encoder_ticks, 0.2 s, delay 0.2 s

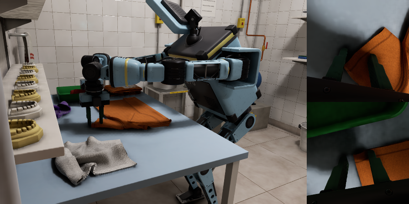R joints 112 24 -67 69 73 -102 -49, 643 -183 774, -2 1 -100, -100 1 2, 35. L joints 126 4 -91 35 -89 88 -59, 702 107 775, 1 0 -100, -100 0 -1, 37. Torso joints 257. Base. Camera 906 1009 1129, -45 -85 -28, -89 46 3
3328,2317,1291,2830,2874,887,1495,35,3477,2089,1008,2450,1032,3052,1382,37,257,0,0,2048

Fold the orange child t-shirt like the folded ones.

3328,2314,1287,2827,2871,886,1494,31,3476,2087,1008,2447,1032,3052,1381,31,256,0,0,2048
